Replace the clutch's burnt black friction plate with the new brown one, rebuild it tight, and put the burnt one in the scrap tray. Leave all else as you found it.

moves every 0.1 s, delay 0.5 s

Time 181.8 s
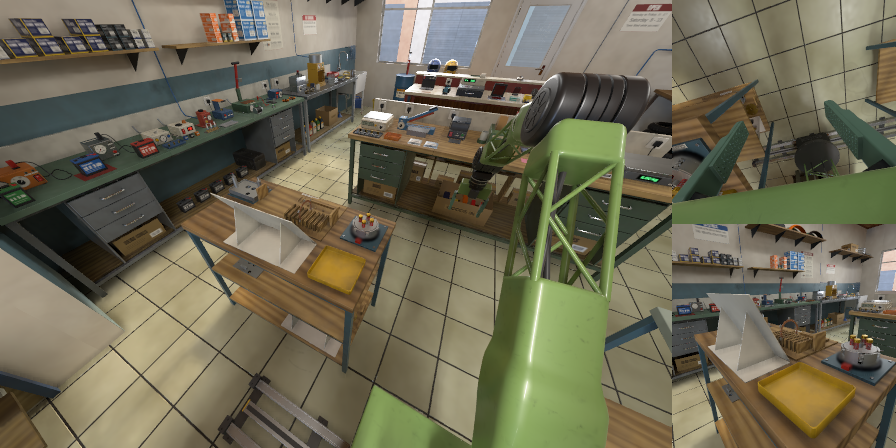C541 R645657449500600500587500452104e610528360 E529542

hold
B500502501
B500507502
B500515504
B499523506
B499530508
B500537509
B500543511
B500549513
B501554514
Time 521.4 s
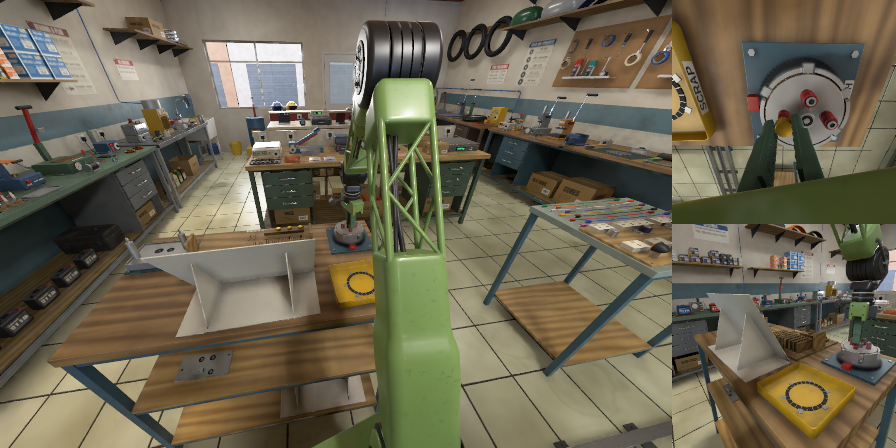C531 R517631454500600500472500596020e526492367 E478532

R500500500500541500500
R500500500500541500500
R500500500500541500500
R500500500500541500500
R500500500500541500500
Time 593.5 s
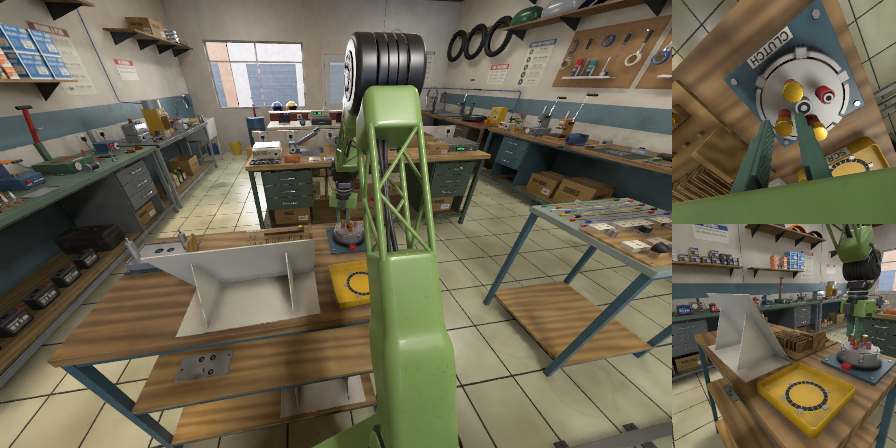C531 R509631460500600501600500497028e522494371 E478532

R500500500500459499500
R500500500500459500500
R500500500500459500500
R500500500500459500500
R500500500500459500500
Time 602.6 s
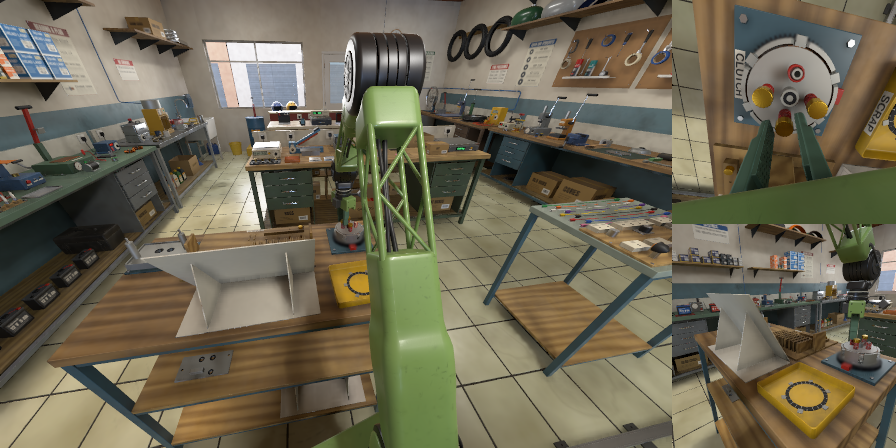C531 R509631460500600501569500428028e522494371 E478532

R500500500500459500500
R500500500500459500500
R500500500500459500500
R500499500500459500500
R500500500500459499500
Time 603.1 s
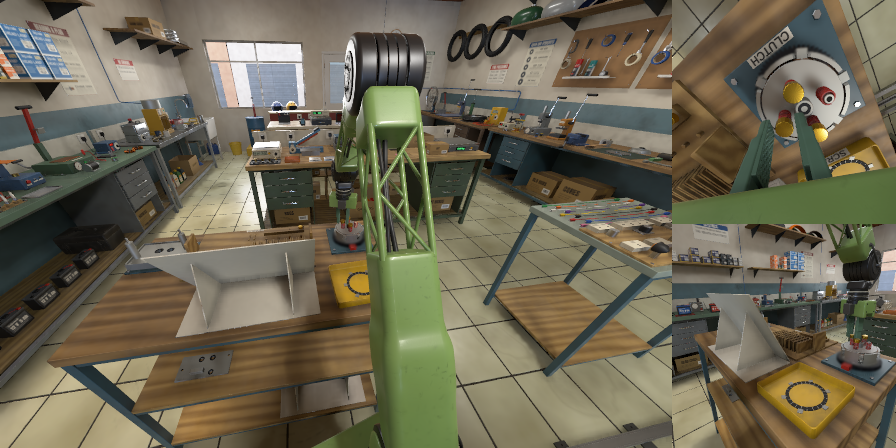C532 R509631460500600501600500497028e522494371 E478532

R500501500500459499500
R500500500500459500500
R500500500500459500500
R500500500500459500500
R500500500500459500500
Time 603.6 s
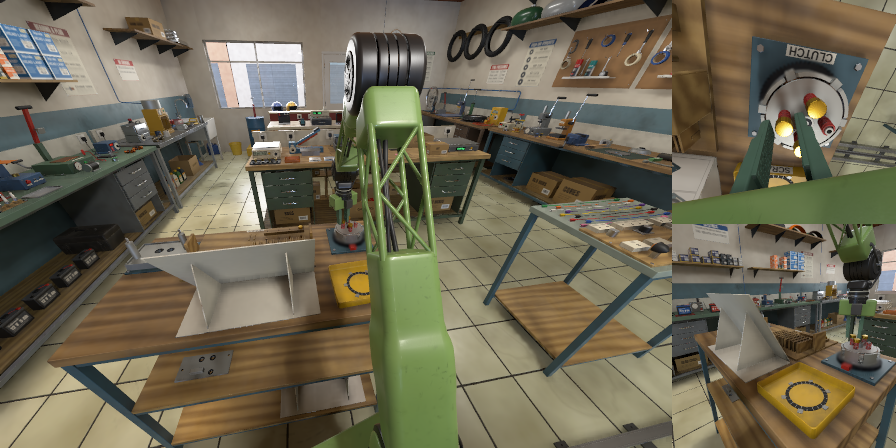C532 R509631460500600500573500568028e522495371 E478532

R500500500500459500500
R500500500500459500500
R500500500500459500500
R500500500500459500500
R500500500500459500500
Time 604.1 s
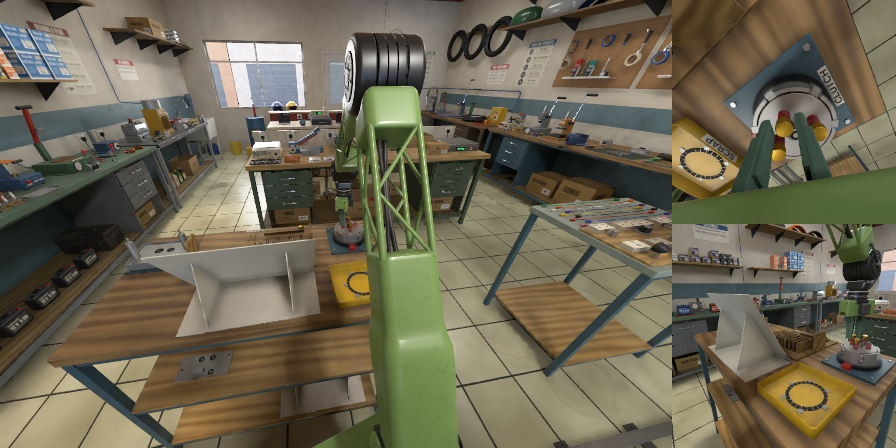C532 R509631460500600500505500600028e522495371 E478532

R500500500500459500500
R500500500500459500500
R500500500500458500500
R500500500500458500500
R500500500500468500500
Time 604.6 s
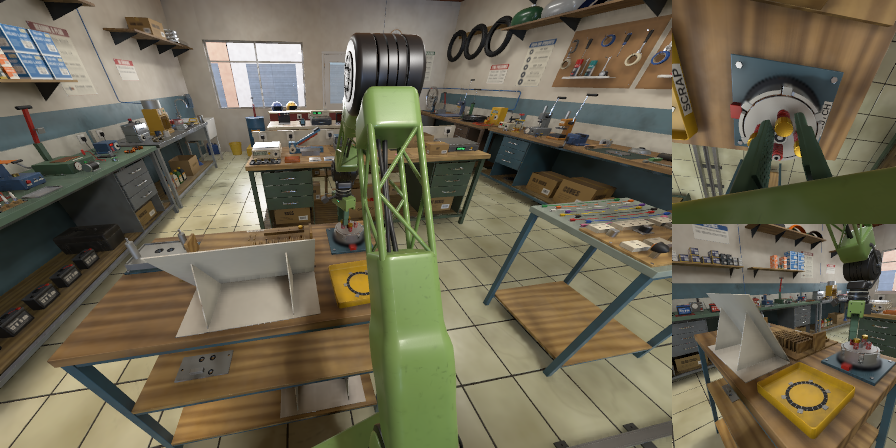C531 R509631460500600500434500575028e522495371 E478532

R500500500500485500500
hold
hold
R500500500500500500472
hold
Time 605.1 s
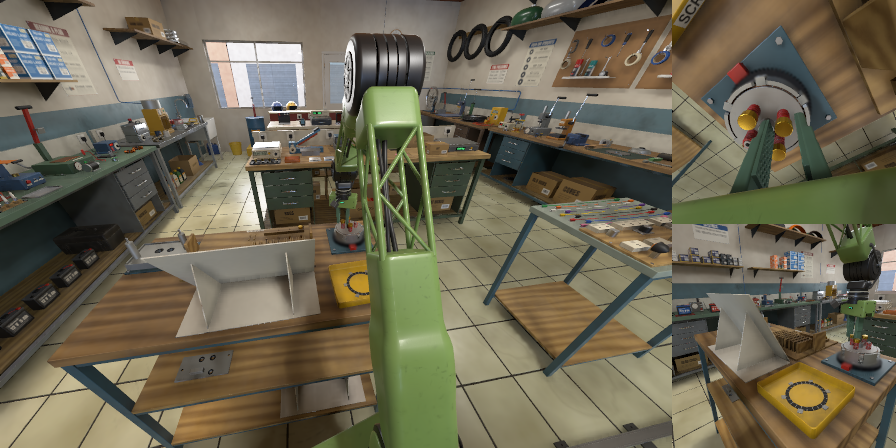C531 R509631460500600500401500511028e522495372 E478532

hold
hold
R500499500500503500500
R500499500500518500500
R500500500500533500500
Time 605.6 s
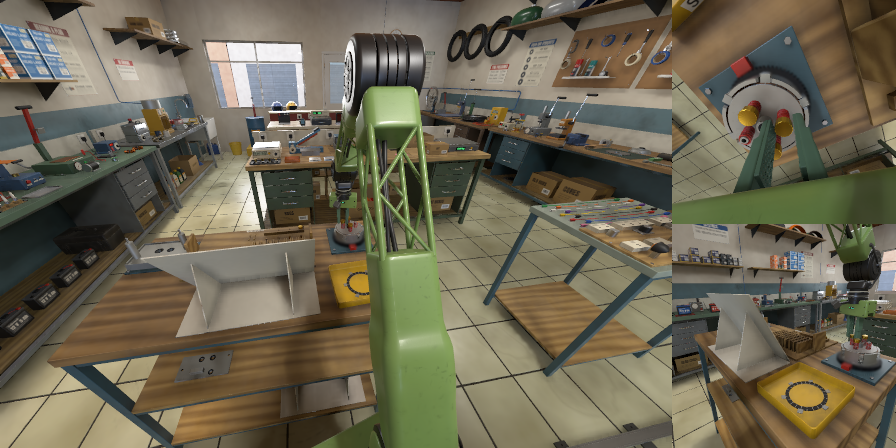C531 R509631460500600500400500508020e522495372 E478532

R500500500500540500500
R500500500500541500500
R500499500500541500500
R500499500500541500500
R500500500500541500500
